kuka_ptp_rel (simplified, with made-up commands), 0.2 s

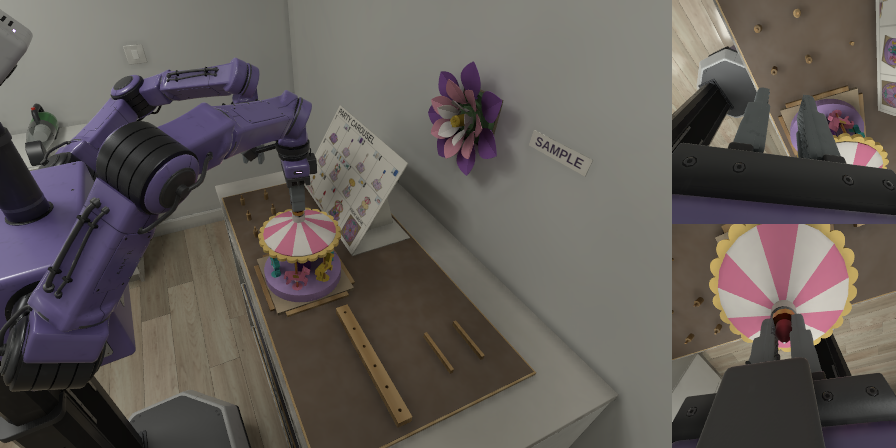R joints 144 -2 39 75 5 -90 79, 519 -13 249, 0 0 -100, -22 -98 0, 17. L joints 117 51 83 98 -26 -127 -30, 492 229 253, 0 0 -100, 84 -55 0, 30. Torso joints 741. Camera 280 -686 755, 35 70 -63, 89 -45 -1

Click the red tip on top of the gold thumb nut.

R: PTP_REL {A1 0.06, A2 0.15, A3 0.03, A4 0.19, A5 -0.12, A6 0.31, A7 -0.18}
R: GRIP(35.7)
